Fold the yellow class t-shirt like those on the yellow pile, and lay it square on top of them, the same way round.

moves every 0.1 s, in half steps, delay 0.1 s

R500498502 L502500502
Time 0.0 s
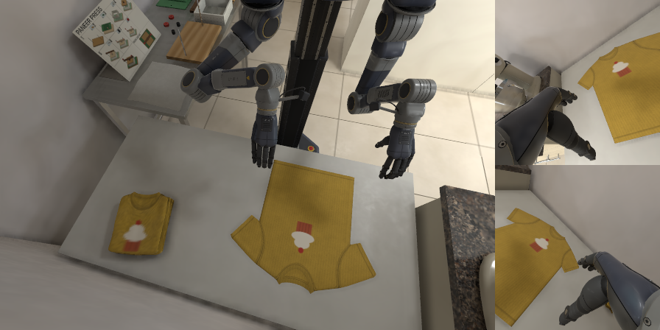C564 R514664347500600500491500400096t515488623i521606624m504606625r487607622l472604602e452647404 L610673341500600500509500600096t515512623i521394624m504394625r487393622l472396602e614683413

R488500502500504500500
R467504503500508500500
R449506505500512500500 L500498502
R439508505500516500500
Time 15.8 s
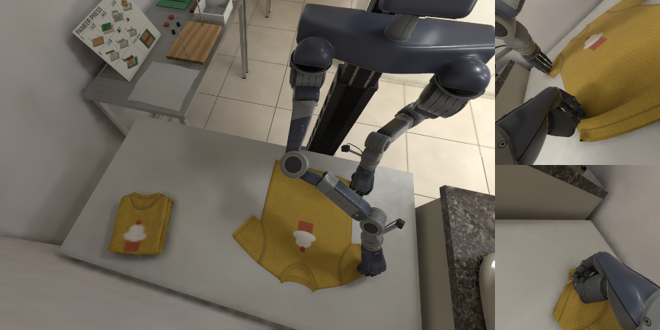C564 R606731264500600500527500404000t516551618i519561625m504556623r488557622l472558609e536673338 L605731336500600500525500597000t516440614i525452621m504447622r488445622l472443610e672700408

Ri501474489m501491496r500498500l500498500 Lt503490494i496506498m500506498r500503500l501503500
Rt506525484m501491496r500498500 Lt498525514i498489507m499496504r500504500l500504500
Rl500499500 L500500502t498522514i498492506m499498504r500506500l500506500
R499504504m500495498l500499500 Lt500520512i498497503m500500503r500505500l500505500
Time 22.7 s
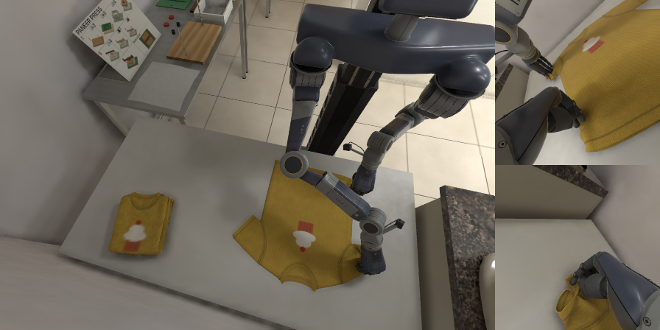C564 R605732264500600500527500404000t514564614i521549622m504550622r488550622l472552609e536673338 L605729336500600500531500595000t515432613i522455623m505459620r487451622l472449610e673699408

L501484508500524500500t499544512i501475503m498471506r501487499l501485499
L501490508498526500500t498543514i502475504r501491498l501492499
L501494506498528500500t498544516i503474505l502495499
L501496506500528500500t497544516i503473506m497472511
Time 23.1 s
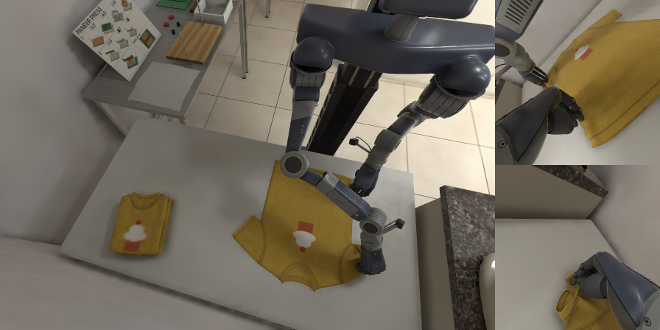C564 R605732264500600500527500404000t514564614i521549622m504550622r488550622l472552609e536673338 L606725337500600499548501588000t515434610i521454618m505459613r488429622l471426610e675698409

L501496506500528502500t496545516i504472506m497472511
L501496506500530502500t496545516
L503498508500532500500t497541511i503479503m498482505
L501498508500532500500t500515501i499493500m499490502
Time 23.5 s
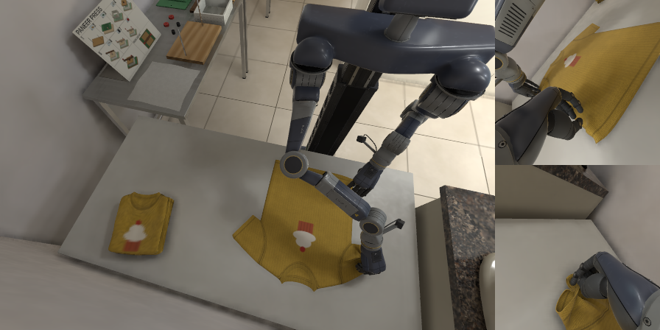C564 R605732264500600500527500404000t514564614i521549622m504550622r488550622l472552609e536673338 L606725338499600499567501575020t512467624i525430623m502434623r488425621l473423609e677697410

L501498506500532500500t501506500i498498501
L501500506500532502500t502501500i497500501
L501500506500532502500t502500500
L501498506500532500500t501499499
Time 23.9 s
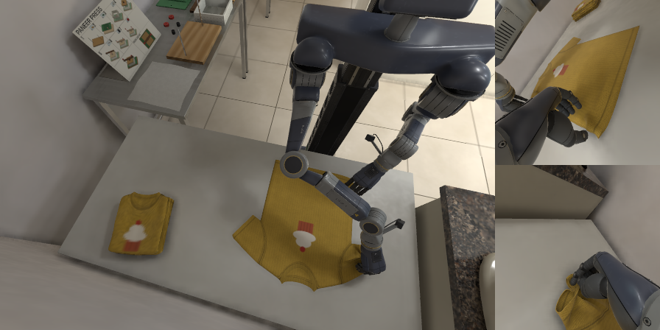C564 R605732264500600500527500404000t514564614i521549622m504550622r488550622l472552609e536673338 L606724340498600500583502556043t512482626i523424624m501425625r488425621l473423609e678697408

L499496506500532500500t501500499i499501500
L499498504500532502500t501500499
L499500504500530502500
L501500506500530500500i500500501
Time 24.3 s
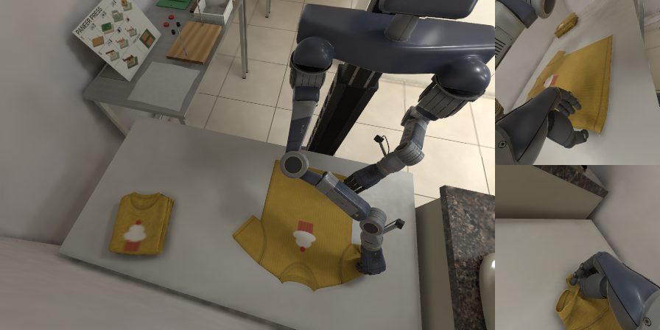C564 R605732264500600500527500404000t514564614i521549622m504550622r488550622l472552609e536673338 L607724340497600500594503533042t514481625i522425624m501425625r488425621l473423609e677700404

L501498506500530500500
L501500504500528500500
L499504504500526502500
L499508504500526502500
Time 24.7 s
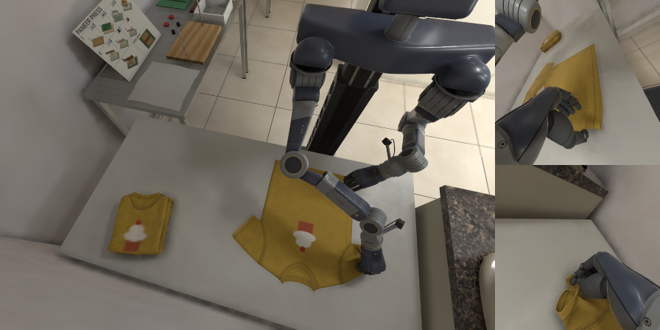C564 R605732264500600500527500404000t514564614i521549622m504550622r488550622l472552609e536673338 L607724341497600500599503511042t514481624i522425625m501425625r488425621l473423609e673703400

L501512504500524502500
L501512504500522502500i499501500
L499514504500520502500t501499500
L499514504500518502500
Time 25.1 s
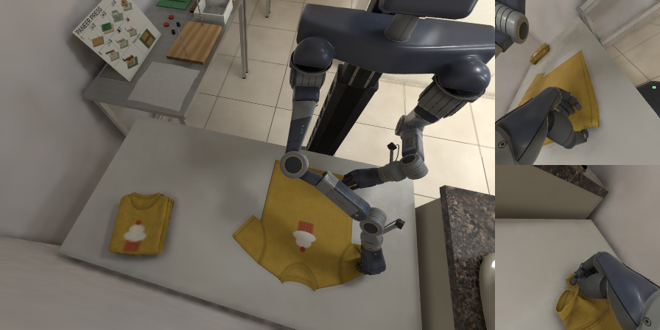C564 R605732264500600500527500404000t514564614i521549622m504550622r488550622l472552609e536673338 L607726342495600501600505492042t514481624i521425625m501425625r488425621l473423609e671705397

L499514504
L500516502500502500500
L500516502
L500512502
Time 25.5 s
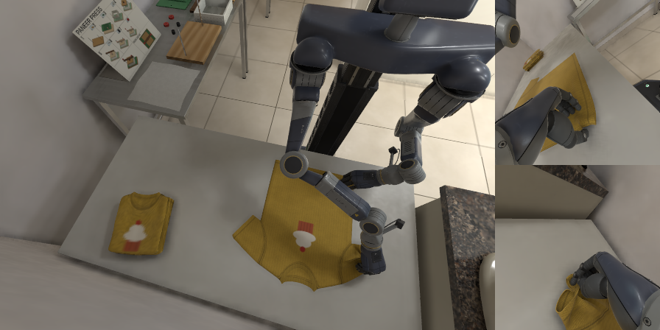C564 R605732264500600500527500404000t514564614i521549622m504550622r488550622l472552609e536673338 L607731342494600501598506484041t515481624i521426625m501425625r488425621l473423609e670705397

hold
Lm501500500
hold
Lm502501500
L500506502500500500500
L500506502499500496500
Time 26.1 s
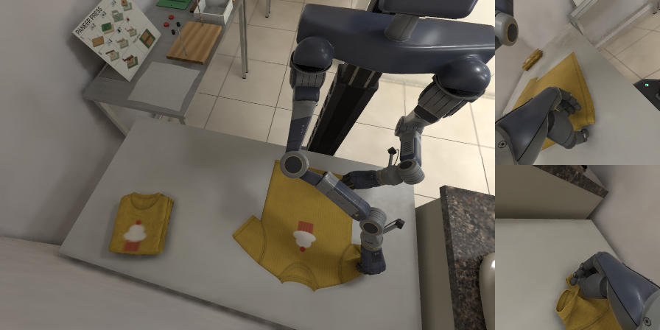C564 R605732264500600500527500404000t514564614i521549622m504550622r488550622l472552609e536673338 L607731342494600501599506484040t515481624i521426625m503425625r488425621l473423609e670705396

L498506502497500492500t500498500i500502500m501503500r500503500l500503500
L498504502499500494500t500497500m501500500r500506500l500506500
Lt500492499i500505499m500501500l500506500
Lt500489498i500507499m500502500r500504500l500504500
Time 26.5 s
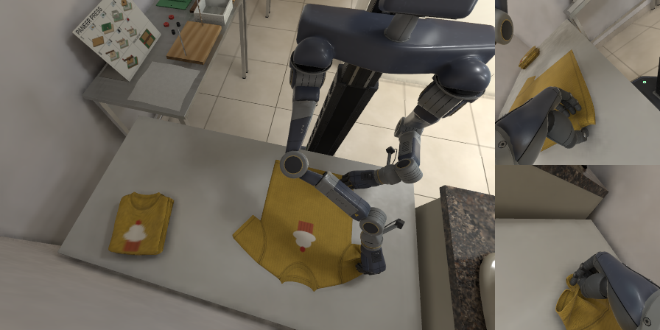C564 R605732264500600500527500404000t514564614i521549622m504550622r488550622l472552609e536673338 L607731342499600500599501483037t515479624i521427625m504427625r488428621l473426609e670705395

Lt500490498m500503500l500502500
Lm500503500r500502500l500502500
Li500503500m500503500r500503500l500503500
Lt500498500i500504500r500503500l500503500
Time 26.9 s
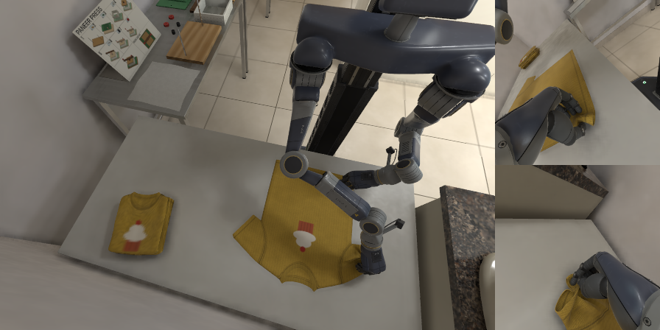C564 R605732264500600500527500404000t514564614i521549622m504550622r488550622l472552609e536673338 L607731342498600500599502483022t515468622i521433624m504430624r488432621l473430609e670705395

Lt500497500m500502500r500503500l500503500
Lt500497500i500504500m500502500
Lt500497499i500504499m500503500r500502500l500503500
Lt500497499m500503500r500503500
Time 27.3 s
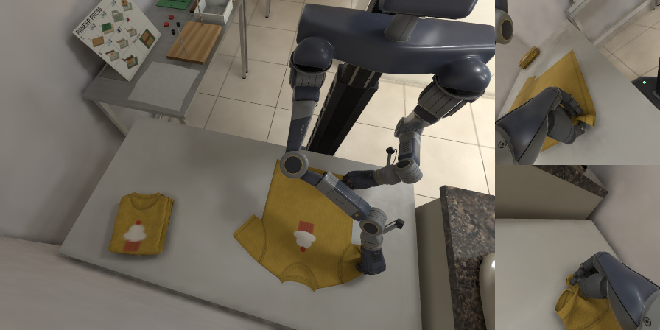C564 R605732264500600500527500404000t514564614i521549622m504550622r488550622l472552609e536673338 L607731342498600500599502483015t516464622i521437625m504433624r488436621l472434609e670705395

Li500503499l500503500
Lt500498500i500502500
Lm500501500r500501500
Li500502500l500501500
Lt500498500m500501500r500502500
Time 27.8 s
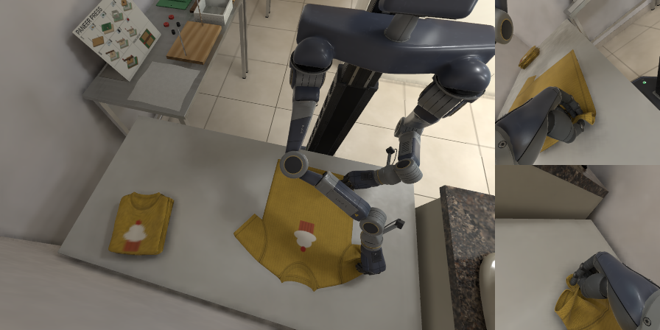C564 R605732264500600500527500404000t514564614i521549622m504550622r488550622l472552609e536673338 L607731342498600500599502483008t516461622i521440624m504436624r488439621l472438609e670705395

Li500502500m500501500l500501500
Li500502500m500502501l500501500
Lt500498500i500502500r500501500l500502500
Li500502500m500502500r500502500
Lt500498500i500503500l500502500
Lt500497500m500502500r500502500
Lt500497499i500503499r500502500l500502500
Lt500496499i500503499m500502500r500502500
L502500502i500504499m500502500r500502500l500502500
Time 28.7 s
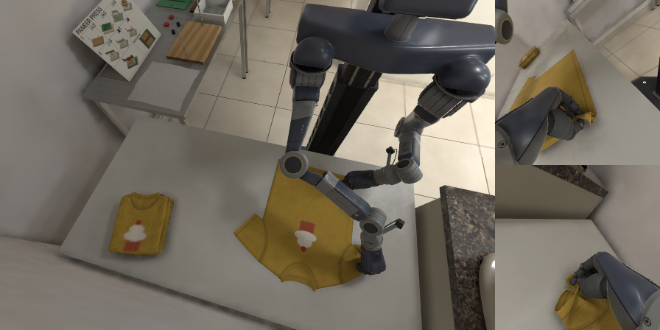C564 R605732264500600500527500404000t514564614i521549622m504550622r488550622l472552609e536673338 L607731342498600500599502483002t516459622i521443624m504440624r488444621l472442609e670705395

hold
Lt500496499
L500498502i500504499m500502500r500501500l501501500
hold
L500498500t500495499i499505499r500501500l500501500
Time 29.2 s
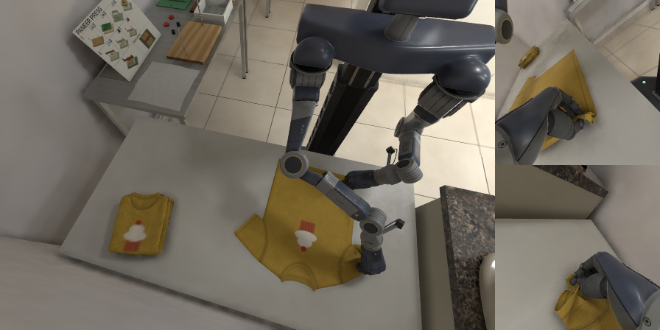C564 R605732264500600500527500404000t514564614i521549622m504550622r488550622l472552609e536673338 L607731342499600500599501484001t516459623i521443625m504442625r488446621l473444609e670705395

Lt500495498r500501500l500501500
Lt500494498i499506498m500502499r500502500l500501500
Li500506498l500501500
Ll500501500
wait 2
L499498504
hold
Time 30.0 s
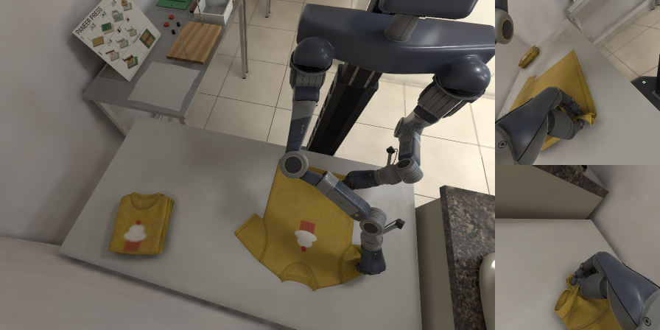C564 R605732264500600500527500404000t514564614i521549622m504550622r488550622l472552609e536673338 L607731342499600500599501484001t515459623i521444625m504443624r488448621l472445609e670705395

hold
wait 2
R499492504 L498494502
R497484506500500498500 L498488502
R493476505499500494500 L498480502
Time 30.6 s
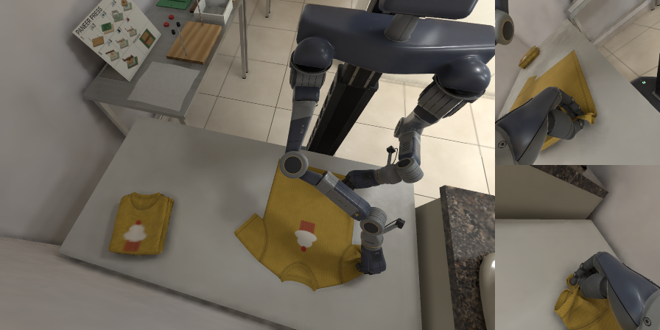C564 R605731265500600500527500404000t514564614i521549622m504550622r488550622l472552609e536673338 L607730342499600500599501484001t515459623i521444625m504443624r488448621l472445609e670706395

R489472505497500492500 L497474504
R487466506495500489500 L495468503
R487460506496500487500 L495464503
R485454506497500490500 L495462503
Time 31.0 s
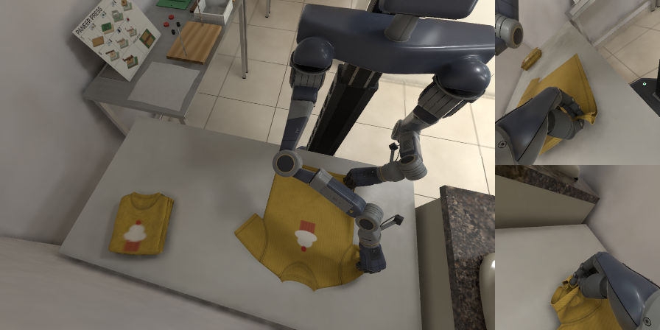C564 R603724265507600498526496404000t514564614i521549622m504550622r488550622l472552609e531674340 L606723342499600500599501484001t515459623i521444625m504443624r488448621l472445609e667707393

R487452504497500490500 L497462504
R487452504497500490500t506514490e473490504 L497462504
R487454506497500490500e473490504 L495464503
R487462506497500490500m501493497 L495470503
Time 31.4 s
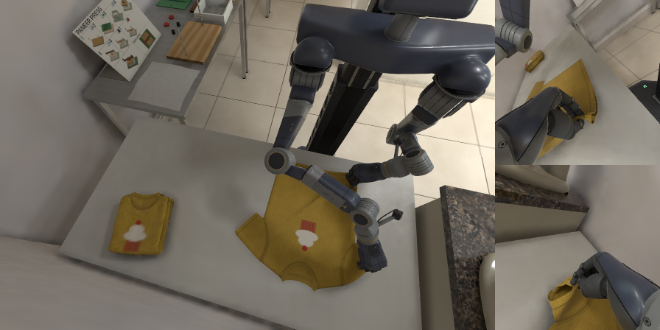C564 R600712266516599495526491404000t514564613i521549622m504550623r488550622l472552609e523673342 L605714343499600500599501484001t515459623i521444625m504443624r488448621l472445609e660709388

R489472505497500490500 L498476502
R493484503 L498486502
R497496504500500498500i498484492l500499500 L500496502
Rm501493496
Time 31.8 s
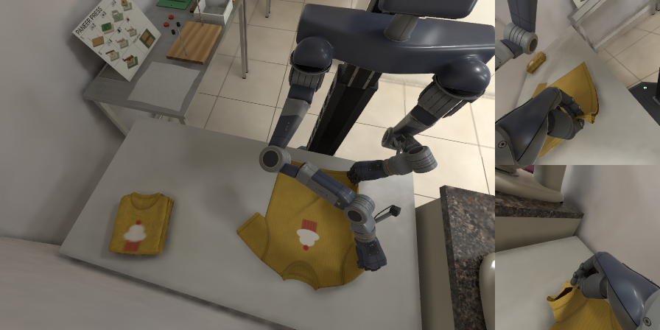C564 R599709266521598494525489404000t514564614i521549622m504550623r488550622l472552609e520673343 L605711343499600500599501484001t515459623i521444625m504443624r488448621l472445609e656710385

hold
hold
R500498502
hold
R498498502
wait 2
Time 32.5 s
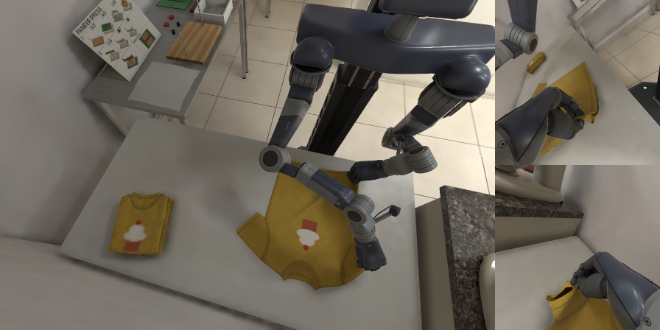C564 R599709266521598494525489404000t514564614i521548622m503550623r488550622l472551609e520674343 L605711343499600500599501484001t515459623i521444625m504443624r488448621l472445609e656710385

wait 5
R500496502 L500498502
R500488502e500490498 L500490502e499492496
R500476502e500476500 L500476502e499478496
R500464502e500464500 L499462504e496466497
R500452502e500458498 L499452504e491462495
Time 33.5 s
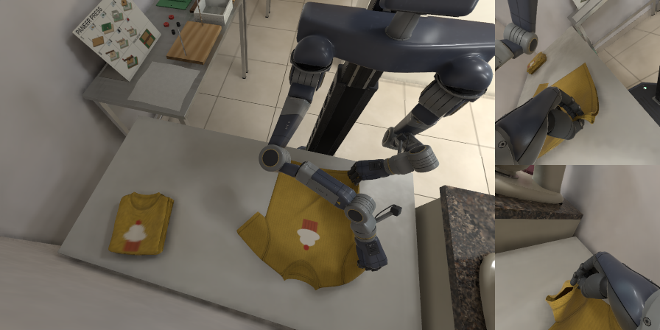C564 R599706266521598494525489404000t514564614i521548622m503550623r488550622l472551609e520671343 L605708343499600500599501484001t515459623i521444625m504443624r488448621l472445609e656708385

R500448502e500456498 L500450502e487462492
R502454502e500458498 L500458500e493460495
R502460502e500460500 L500462502e498460498
R500462502e500462500 L502462502e500462498
